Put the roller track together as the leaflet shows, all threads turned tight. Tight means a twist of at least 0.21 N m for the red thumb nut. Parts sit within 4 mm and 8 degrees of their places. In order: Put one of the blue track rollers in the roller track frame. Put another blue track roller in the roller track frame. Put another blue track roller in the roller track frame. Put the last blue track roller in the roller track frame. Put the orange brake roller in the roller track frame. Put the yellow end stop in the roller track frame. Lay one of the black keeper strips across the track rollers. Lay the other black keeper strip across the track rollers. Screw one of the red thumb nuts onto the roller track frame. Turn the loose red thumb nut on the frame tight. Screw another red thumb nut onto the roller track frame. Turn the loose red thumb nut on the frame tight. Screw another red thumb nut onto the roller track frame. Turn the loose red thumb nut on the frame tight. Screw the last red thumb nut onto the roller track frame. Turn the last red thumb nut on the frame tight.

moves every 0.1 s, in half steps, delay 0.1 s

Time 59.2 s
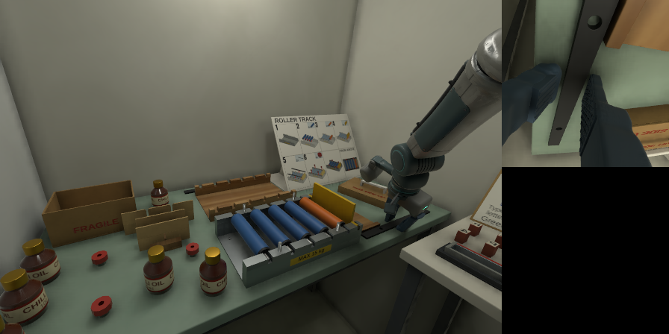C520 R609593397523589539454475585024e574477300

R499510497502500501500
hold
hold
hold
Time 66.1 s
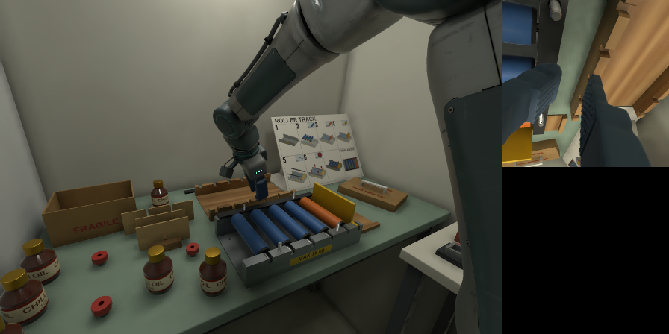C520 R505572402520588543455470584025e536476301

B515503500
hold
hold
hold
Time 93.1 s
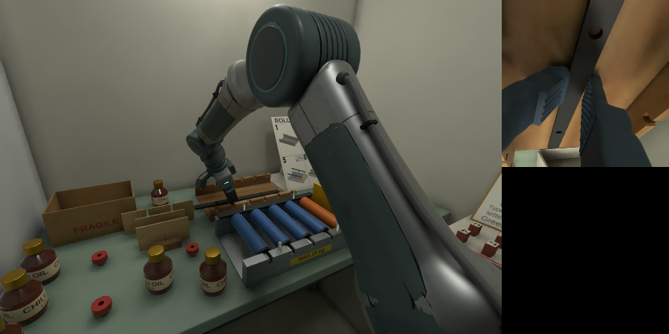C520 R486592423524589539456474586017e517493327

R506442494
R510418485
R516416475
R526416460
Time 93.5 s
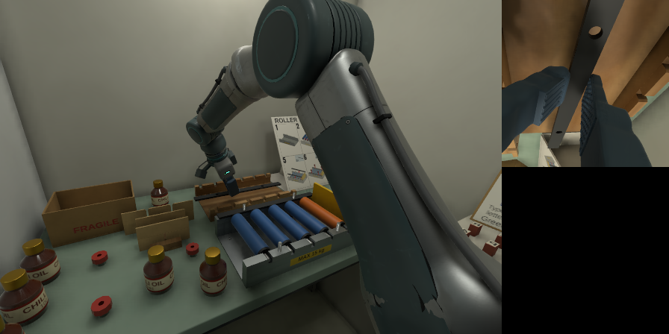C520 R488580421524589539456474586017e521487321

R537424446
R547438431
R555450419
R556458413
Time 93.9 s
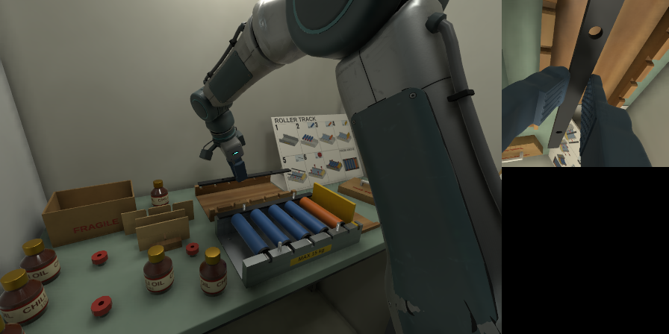C520 R496564408523589539455474586017e532476305

R557464411498498499500
R560468410
R560468410
R559468409
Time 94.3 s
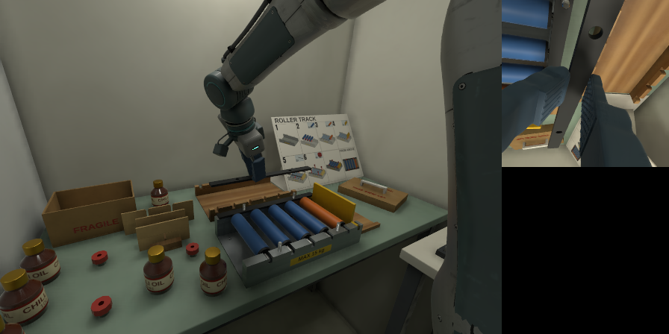C520 R509556389523589540454474585017e544470285

R559470409497500501500
R561474409
R560482410
R556510417498500499500
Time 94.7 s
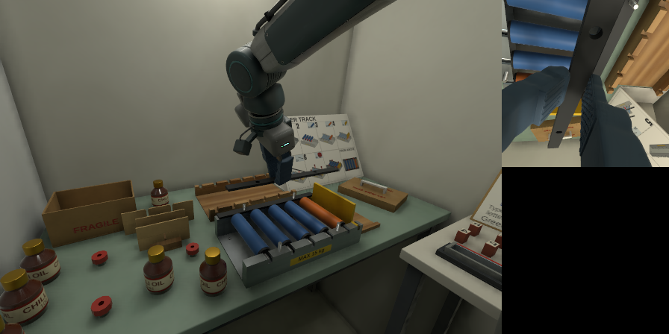C520 R522550369522589539454474585017e558469264

R549542427
R534568448
R521580468
R511584483
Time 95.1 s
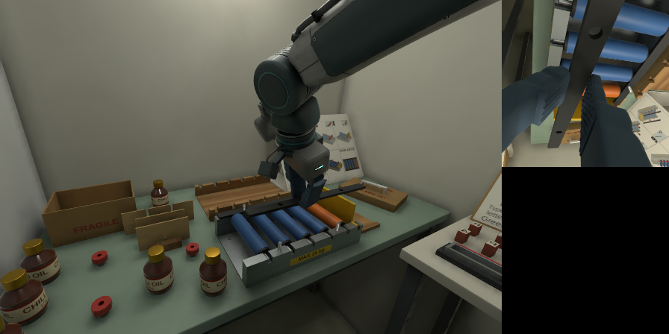C520 R531560356523589539454474585017e563470256

R505578492
R500548496
R499516497
hold
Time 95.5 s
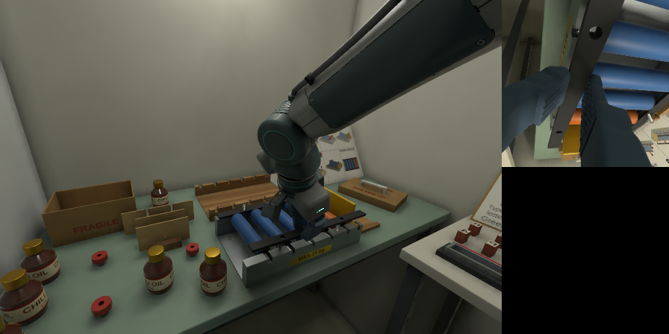C520 R532573354523589539454475585017e561469260

hold
hold
R497508501502498501500
R494516501503498499500
R496520500
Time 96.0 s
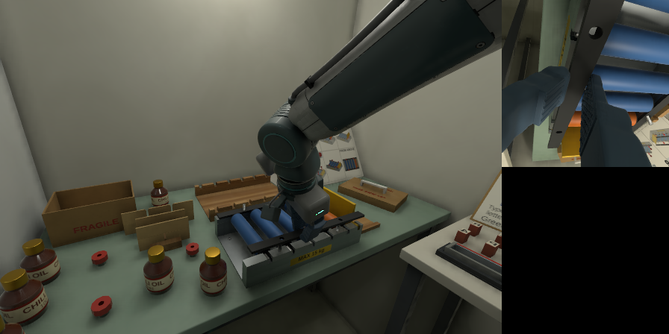C520 R531574355522589540453474585017e560469260

R498520499
R500518500
R500518500
R501518498
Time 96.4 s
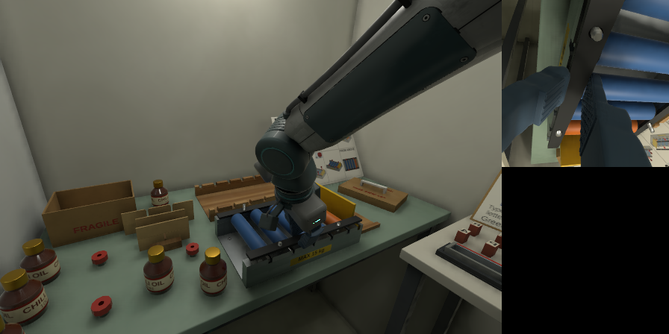C520 R531578355523589540453474584017e559469263

R501516498
R501510498
hold
hold
R500504500500500500510
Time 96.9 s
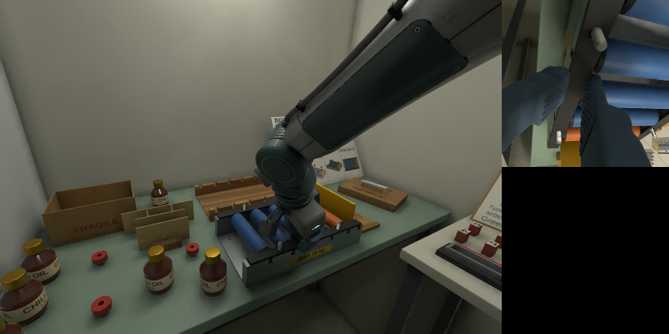C520 R531580355523589540453474584017e558469264

R499502502500500500507
hold
hold
hold
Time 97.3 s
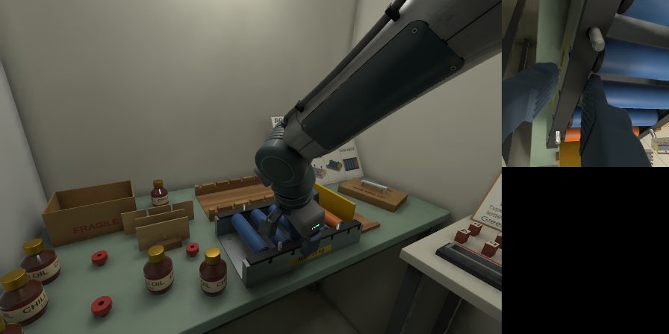C520 R531580355523589540453474584025e558469264

hold
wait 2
R497470498500498500500
R489438495500494500514
R471430486498480499500
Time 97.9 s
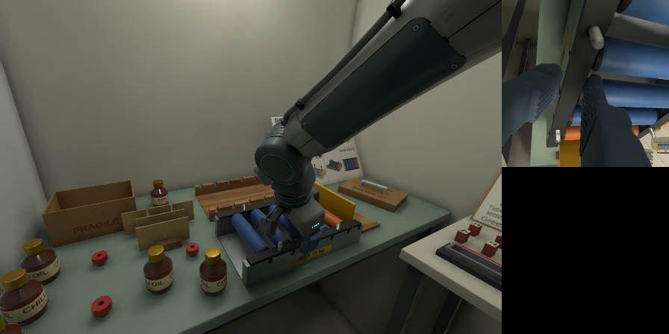C520 R530575355522589540452474584024e561469260

R446440477498466496500
R421464468497452493500
R404490464495440492500
R397504460495434492500
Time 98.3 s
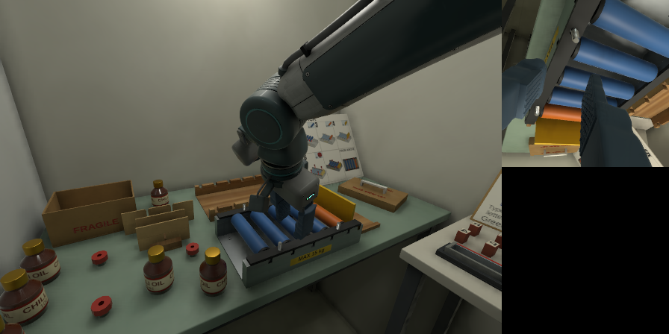C520 R517564349513589544429478567038e567470257

R394506458498434492500
R394508458498434492500
R395508456498434492500
R395508456500434493500
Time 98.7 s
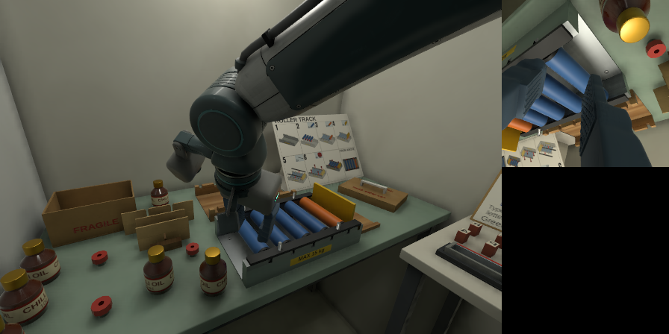C520 R494565341498589545404485525038e566469263

R395508456502434494500
R395508456502434494500
R395508456502434494500
R395508456503434495500
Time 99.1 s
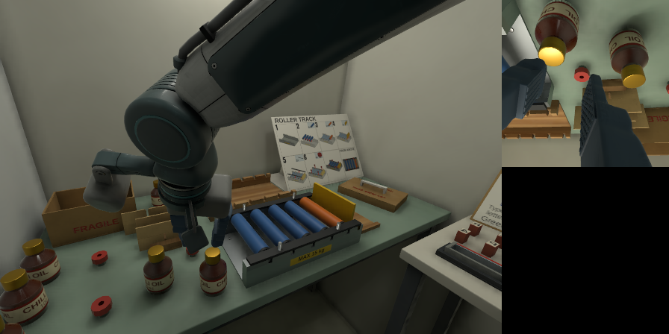C520 R471566331482589541403491476038e559468269

R395508456505434496500
R397510457505434496500
R401518458507436497500
R417540463506444499500
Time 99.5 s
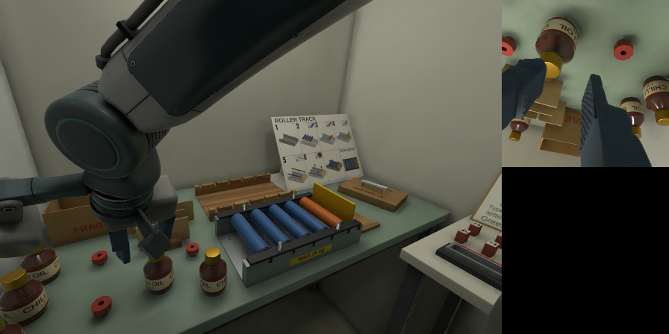C520 R449567322468589532426497433038e548468273

R436562470506458499500
R461574482503474499500
R484572492499488502500
R497546498499496502500
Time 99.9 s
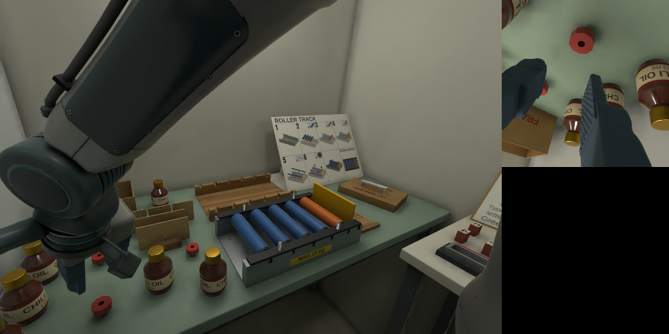C520 R437580317461589526446501416038e535470277

hold
hold
hold
hold
hold
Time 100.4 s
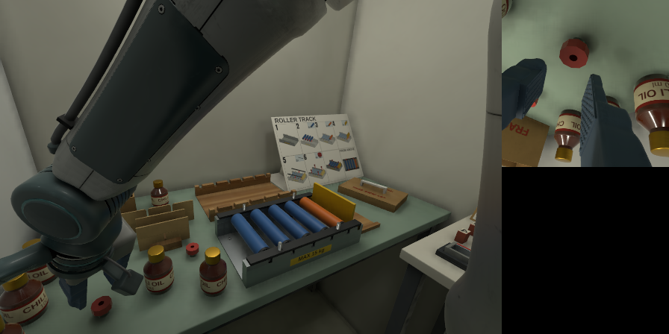C520 R436583317460588525447500415038e534470277

hold
R502502501
hold
R503502499
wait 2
R502514501496498495500
R502528501493496488500
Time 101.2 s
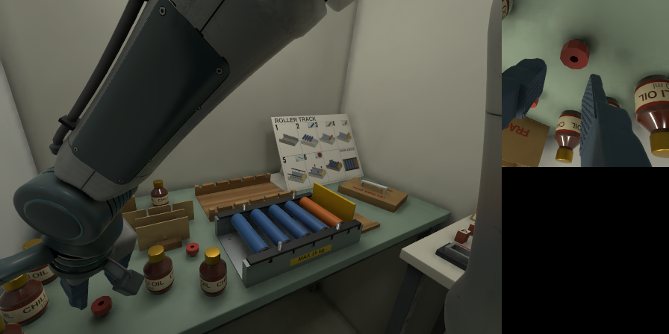C520 R437584317461589525447500415038e533470278

R502534501
R502532501
R503532499498500499500
R501528498
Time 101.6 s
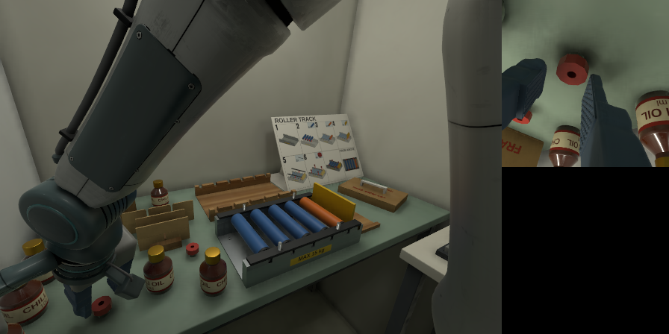C520 R437591317465591521448500414038e528472280

R502518501500500500500
R503506502
hold
hold
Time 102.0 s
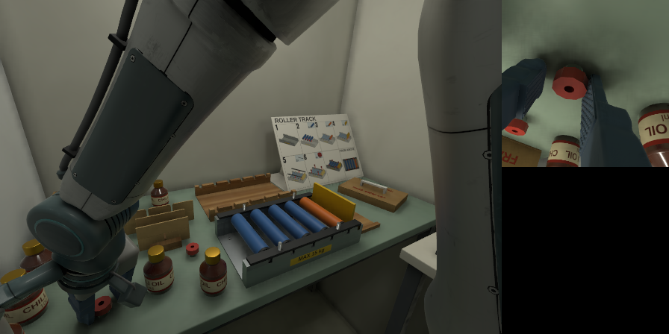C520 R437593317465591521448500414038e526472281

R502502501500500500480
hold
hold
hold
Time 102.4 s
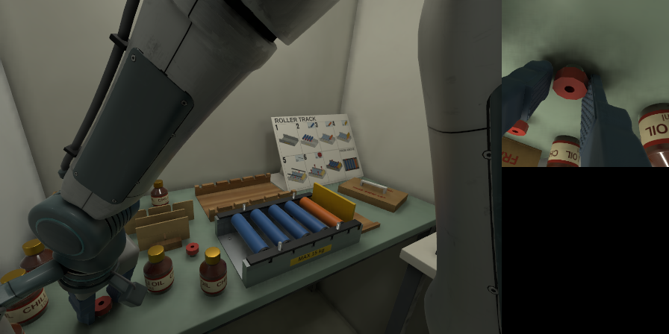C520 R437593318465591521448500414029e526472281

hold
hold
R504472500
R509438501
R517420504
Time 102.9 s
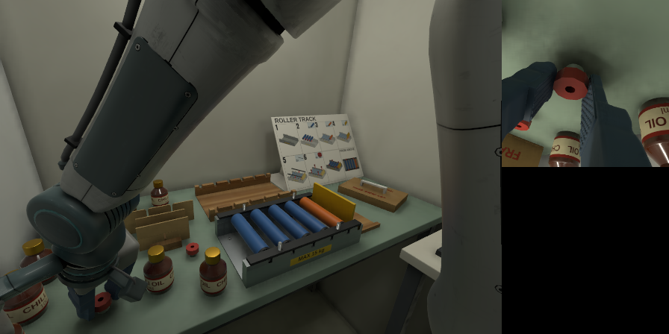C520 R438587318465591521448500414029e531471279

R526420507500498500500
R543424514500496500500
R564432520500494500500
R583448527501492498500
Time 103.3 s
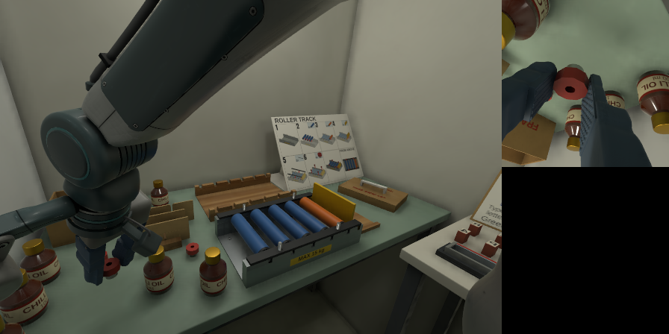C520 R447570321464591519451499413029e547468274

R595464530501490498500
R601478532501490498500
R604488534501492498500
R604490534501492498500
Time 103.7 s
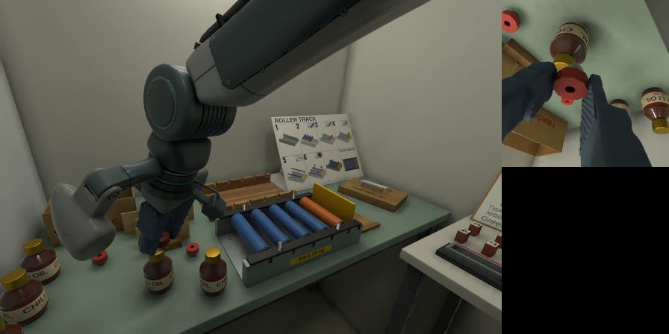C520 R468564327462591517458499409029e562469265

R604490534501492498500
R606490535501490498500
R606492535500490496500
R606494535500492496500
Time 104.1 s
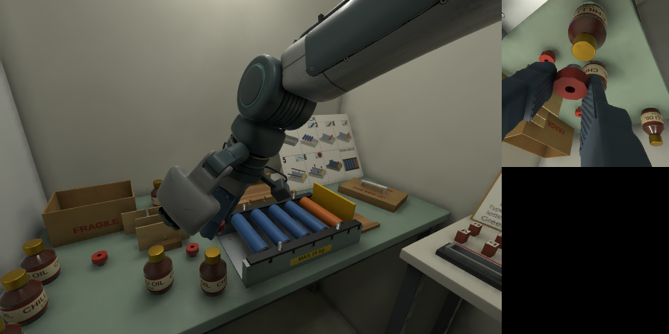C520 R490561335460591514466499406029e566471253

R604498534499492497500
R601512532499492497500
R591530528500492496500
R565550521500494496500
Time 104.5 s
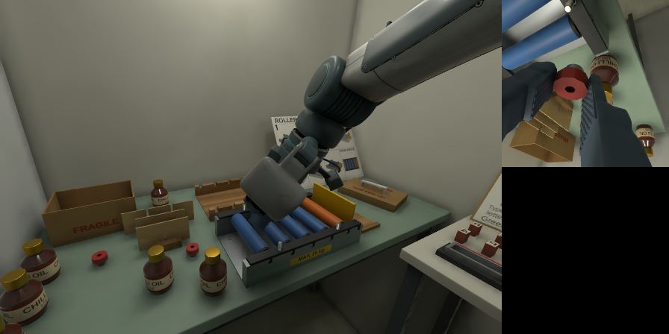C520 R511562341459591511472499404029e559471249

R539558513
R517540506
R506516502
hold
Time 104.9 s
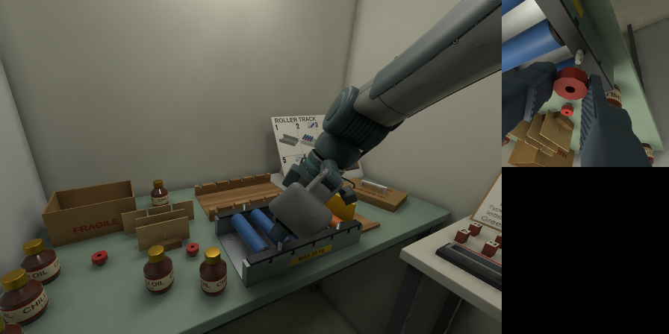C520 R516570343460591510473499404029e557470253

hold
R497510498
R495516497499500502500
R497518498
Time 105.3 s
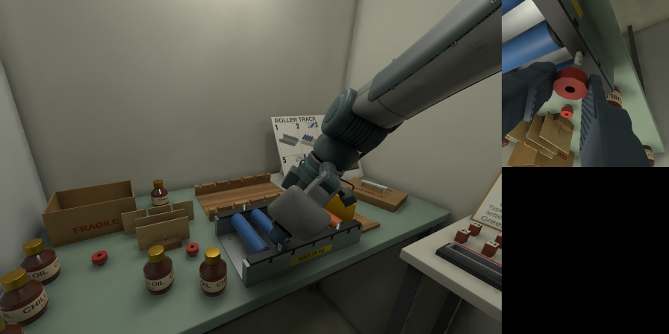C520 R515572343460591510473499404029e556470254

R500518500
R500518500
R501518498
R501516498
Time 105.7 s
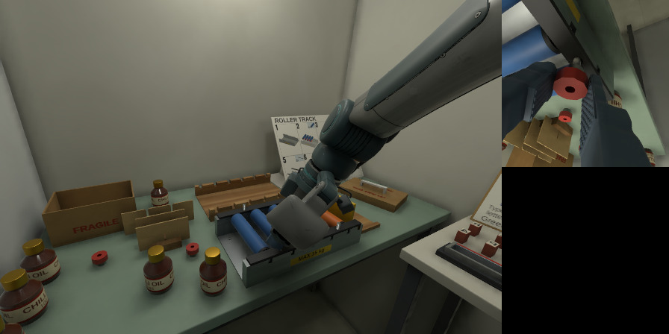C520 R515575343460591510473498404029e556469256

R500516500
hold
hold
R501504498500500500510
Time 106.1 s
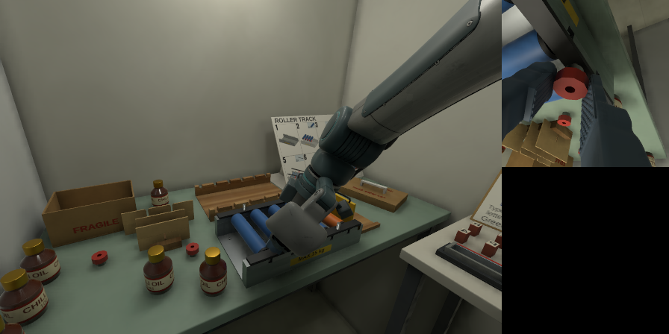C520 R515577343460591510473499404029e556469257

R501504498500500500509
hold
hold
R501502498501494498500
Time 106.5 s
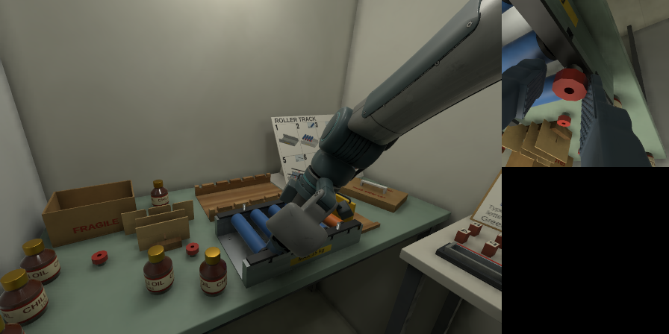C520 R515577343460591510473499404038e556469257

R506502494502464494500
R511502490501432484500
R516502494504410472500
R521504497508396465500
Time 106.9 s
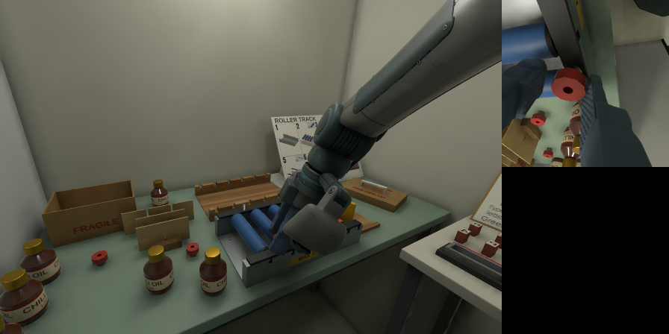C520 R517577341470595496518501402038e555468265

R524506504516392465500
R521504511523392467500
R516502513524392477500
R511502516518392488500
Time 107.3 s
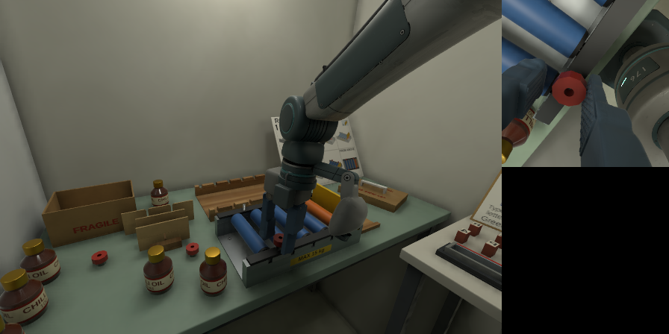C520 R522578343497600497585501447038e554468269

R505502515509402494500
R497500512504420498480
R495500508502454501500
hold
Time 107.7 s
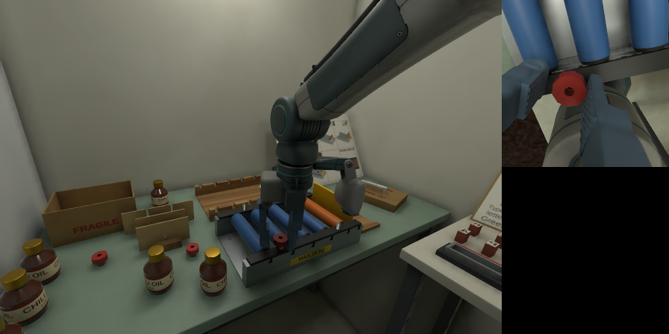C520 R522578345500600500600500504028e554468269

R495500504502500501500
R496500502502508501500
R497502498501544503500
R495504492501582503500
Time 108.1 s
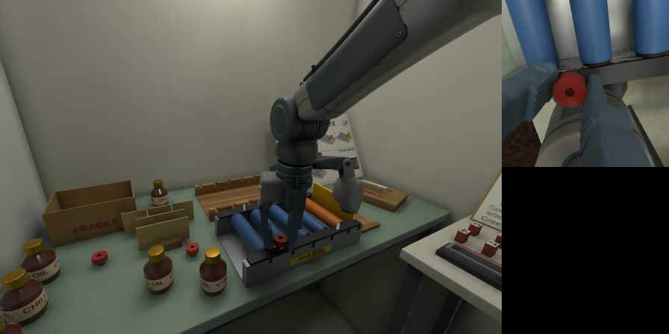C520 R522578345500600500600500492028e554468269

R492504490501606503500
R489504491501618503500
R487504491501622503500
R485504493501620503500
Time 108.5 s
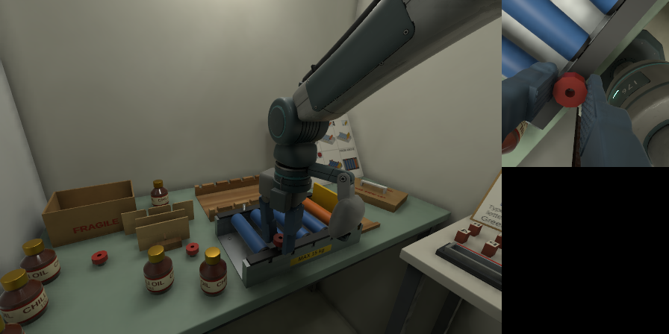C520 R521578343501600501561500421028e555468268

R483502496500620504500
R484502499500622504500
R483504501501622503500
R483504504501622503500
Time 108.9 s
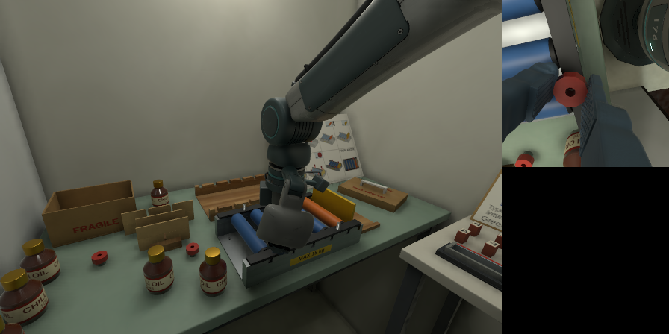C520 R518578342501600500477501403027e555468269

R484502506500622504500
R486502510500620504500
R488502511502620504500
R490502512502622504500
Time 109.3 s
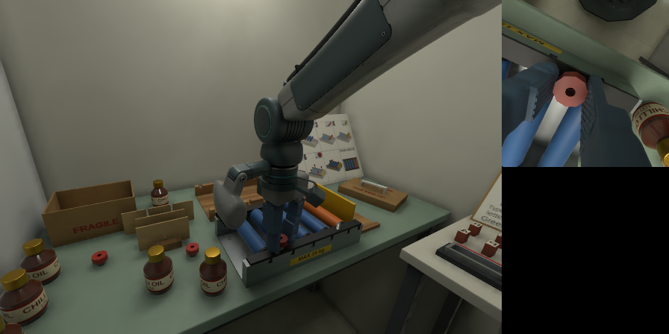C520 R516578344501600500410501457027e553468271

R494502513502622504500
R496502514502622504500
R499502513502622504500
R501504513502622504500
